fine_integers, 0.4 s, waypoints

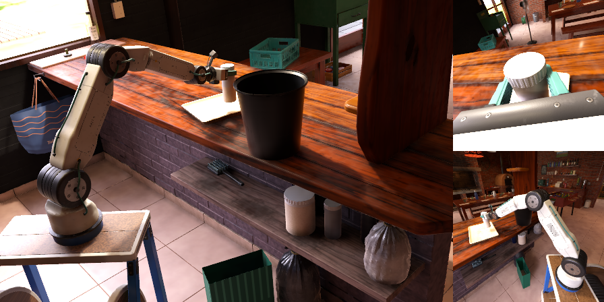R 963 -530 599, 81 -53 -26, -55 -84 0, 55. Camera -1028 -736 1249, 88 11 -46, 7 -99 -10
96284,-52977,59896,21531,-6454,16549,5538

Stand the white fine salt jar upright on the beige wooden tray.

102174,-53940,57246,21578,-6391,16588,4542
